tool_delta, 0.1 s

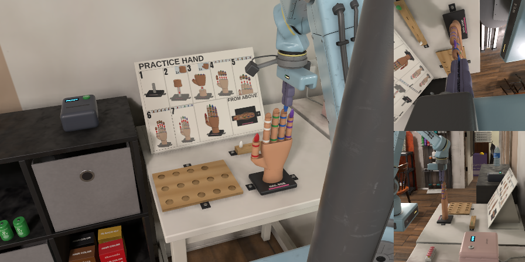R 208 348 719, 1 100 -3, 30 -3 -95, 1. Base. Camera 608, -2 51 86, 100 3 0

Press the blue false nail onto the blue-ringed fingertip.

R500498502500500501499 B500500500
